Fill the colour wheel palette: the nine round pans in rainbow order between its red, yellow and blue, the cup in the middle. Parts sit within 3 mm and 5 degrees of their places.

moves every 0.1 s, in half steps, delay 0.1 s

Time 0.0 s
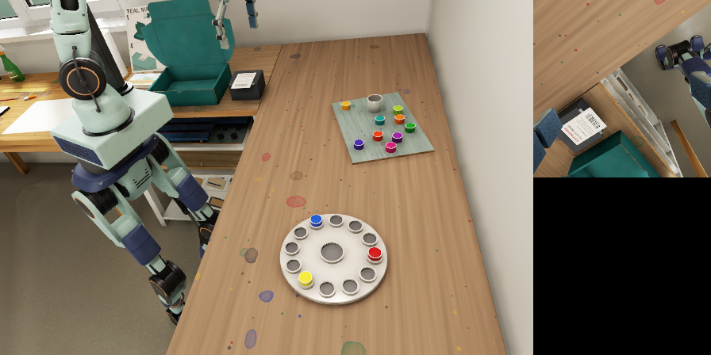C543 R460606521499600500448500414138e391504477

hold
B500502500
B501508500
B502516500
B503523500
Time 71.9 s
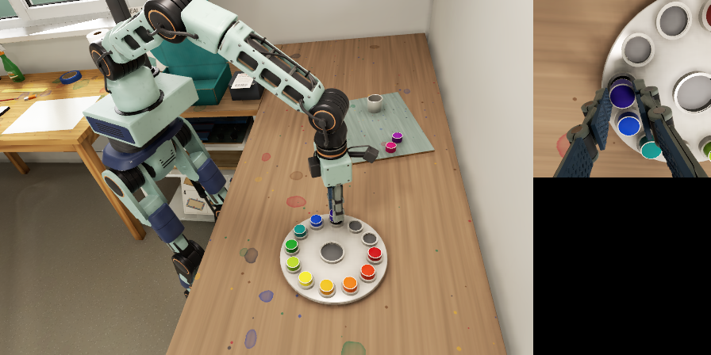C543 R513672402500600500514500401028e446554433

R500510500
R500510500
R500510500
R500510500
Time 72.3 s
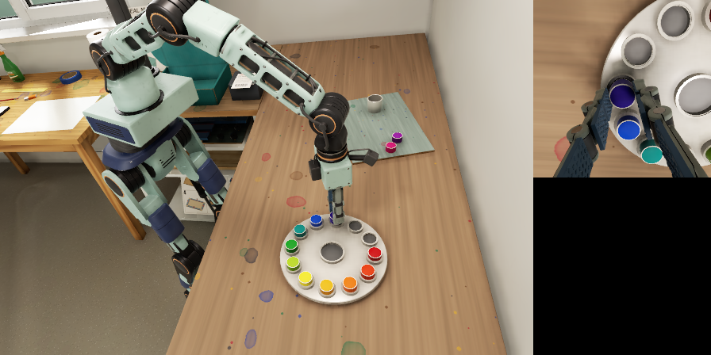C543 R513674401500600500514500401028e446555432

R500508500
hold
hold
R500502500500500500510
R500502500500500500508
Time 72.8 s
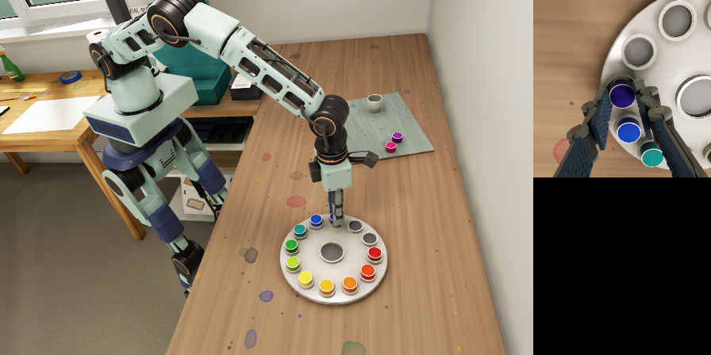C543 R513675401500600500514500401028e447556432

hold
hold
R500492502
R500478502
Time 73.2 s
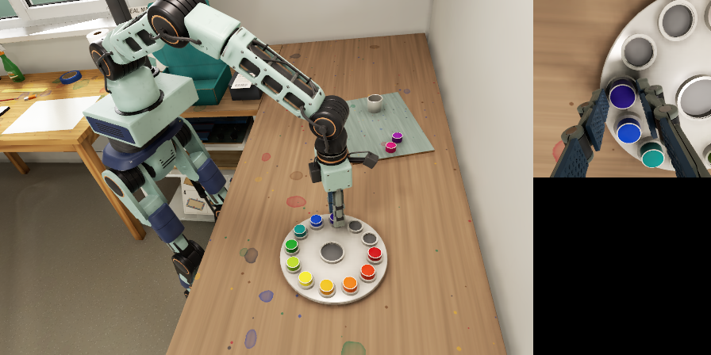C543 R513676402500600500514500401037e447556432

R507462510500500500508
R516450523502500498500
R533452544502500496500
R548466565502500494500
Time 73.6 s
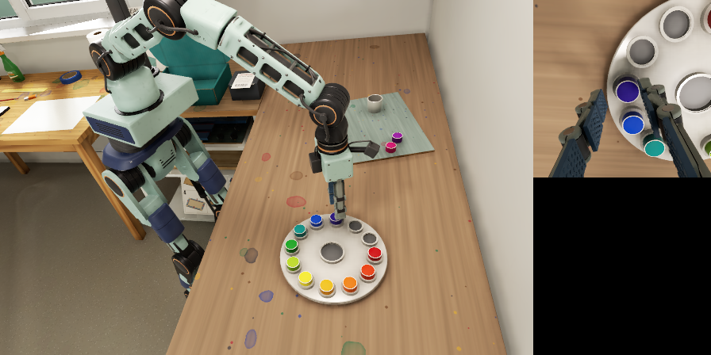C543 R515668404501600500514500401044e446551434

R559482580500500494500
R562494584500500494500
R564498584502500494500
R564500584502500494500
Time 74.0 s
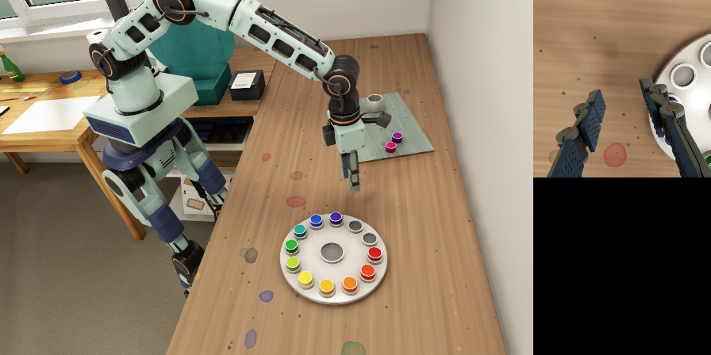C543 R526663420505600500514499401045e450549442

R564500586502500494500
R564500588502500494500
R564500584501500492500
R564500584501500492500
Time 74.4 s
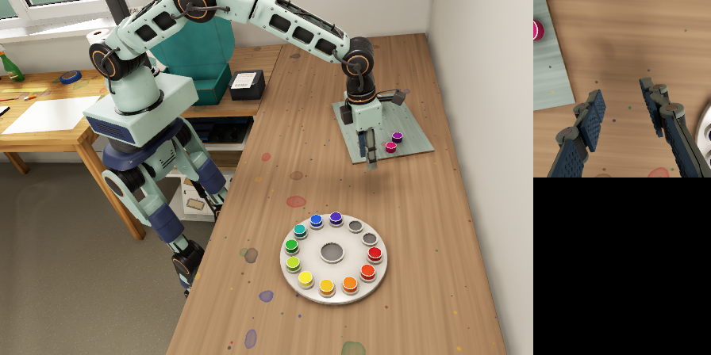C543 R540663439509600501514500401045e457552452

R564500586501500492500
R564500586502500494500
R562500584502500494500
R562502584501500492500
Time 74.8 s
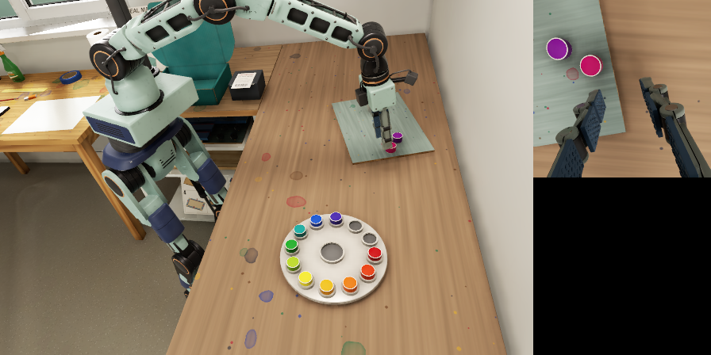C543 R554663457514599502514500401045e463559462

R555506575
R546510561500500494500
R531514540
R515516521
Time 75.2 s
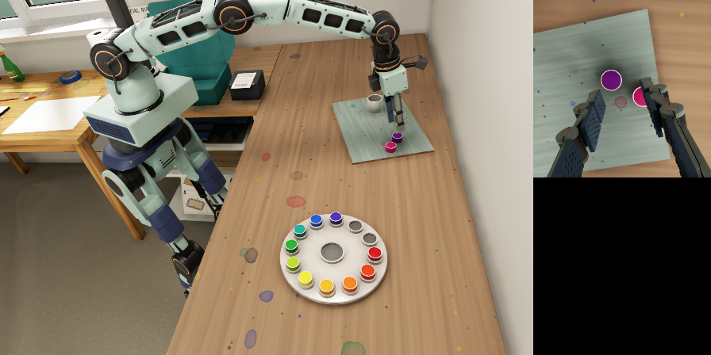C543 R566664474518598502514500401045e469570472

R506514506
hold
hold
hold
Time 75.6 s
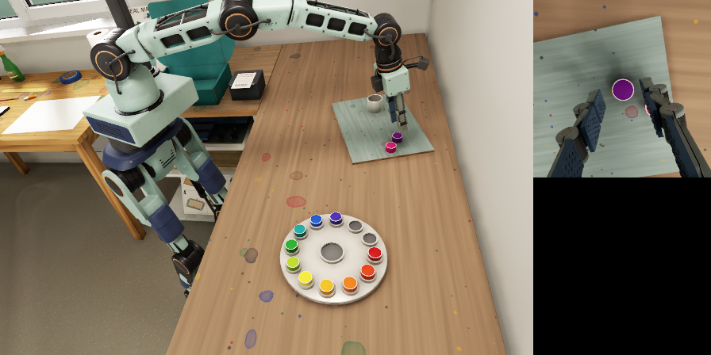C543 R568667476519598502514500401045e470574474

R500516502
R502530502
R502542502
R502538500
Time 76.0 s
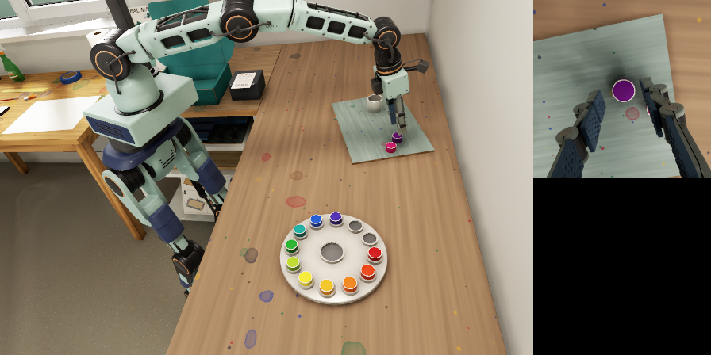C543 R568670476519598502514500401045e470576475

R500528500
R502514500500500498478
R500506500
R500502498
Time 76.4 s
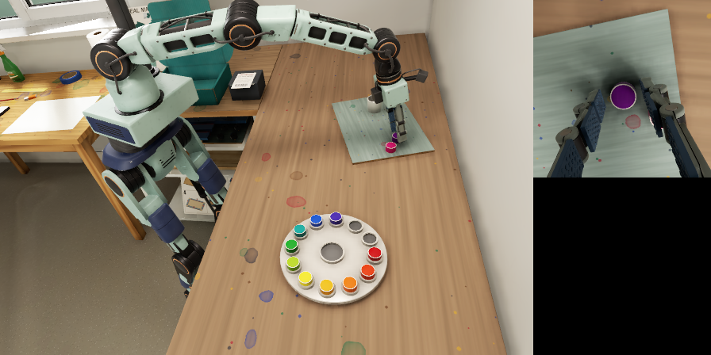C543 R568676477519598502514500401043e471580475

R500502500
hold
hold
R500486500
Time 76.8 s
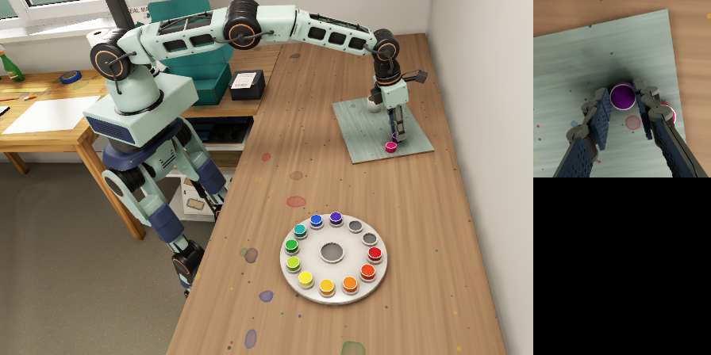C543 R568676476519598502514500401029e471580475

R498470496500500502490
R489454481
R480448463
R466458438
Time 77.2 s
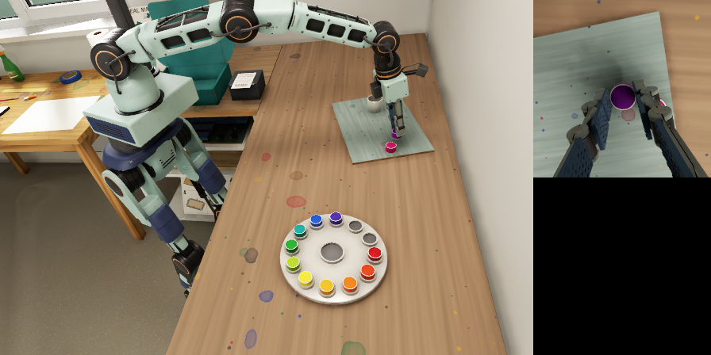C543 R567669474519598502514499401029e470575474

R455474417
R448488407
R448494405e466460432
R448498407e466470434
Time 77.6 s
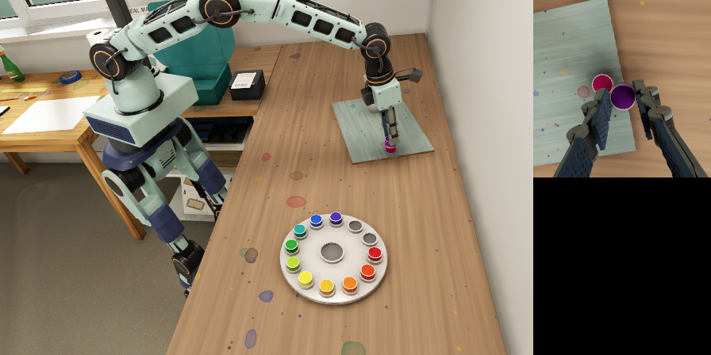C543 R557664456519598503514500401029e464560463

R448500407e466474442
R448500405e466478446
R450500407
R448502405
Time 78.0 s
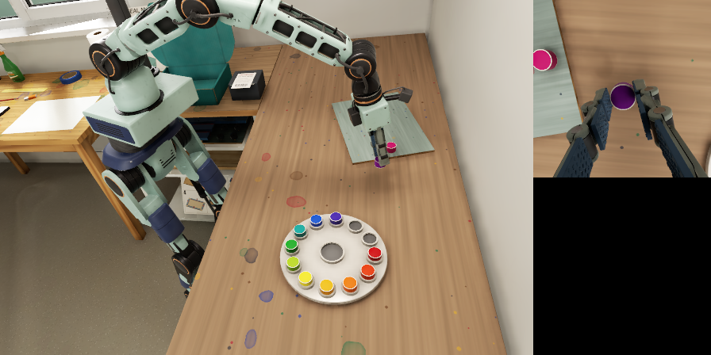C543 R546664435519598503514500401029e457554449

R448500407
R448498405
R448500407
R448506405
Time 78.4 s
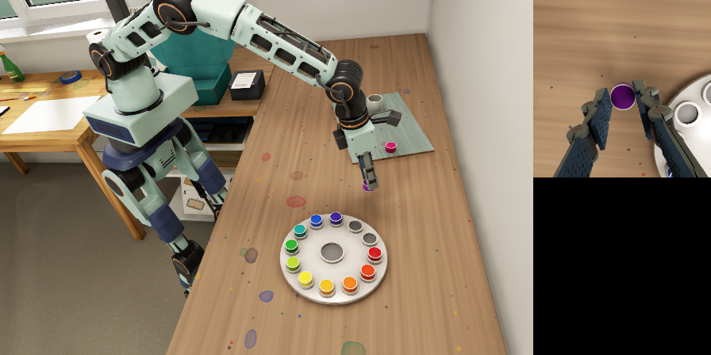C543 R534664415519598503514500401029e449552438

R450510409
R459516428
R471524450
R486526475
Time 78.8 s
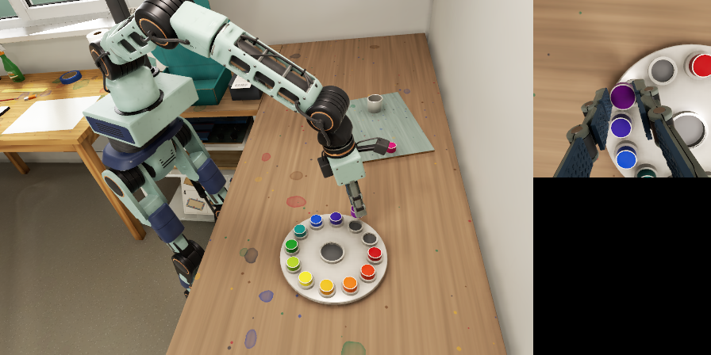C543 R525667398519598503514501401029e442554428

R497522492
R500512498498500500500
R500504500
hold
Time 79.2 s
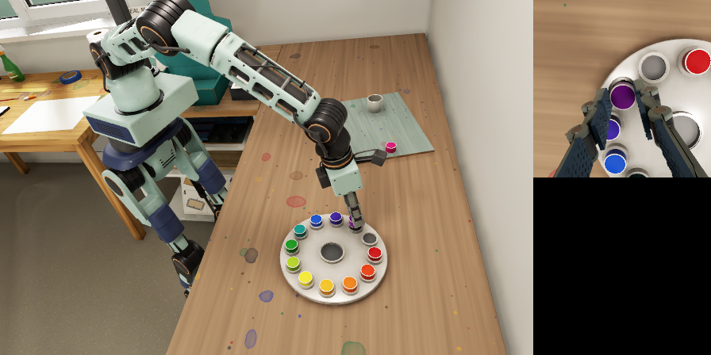C543 R524671395519598502514500401029e442557426

hold
R500502502
R500506502
R500510502
R500512502
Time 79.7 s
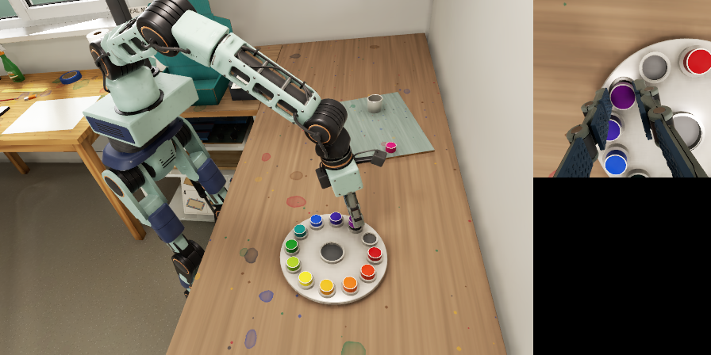C543 R524672396519598502514500401029e442557426

R500510500
R500510500
R500510500
R500510500
